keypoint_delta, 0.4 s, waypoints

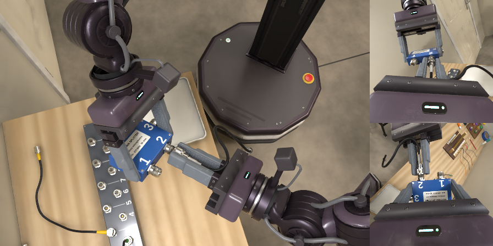R -53 566 128, 25 78 -57, -46 -42 -78, 89. L -5 579 123, -88 8 48, 41 64 65, 19. Camera 895, 0 96 29, 100 0 0

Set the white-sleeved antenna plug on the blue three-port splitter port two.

R500500501491491484509507514 L497500502492488488508512512
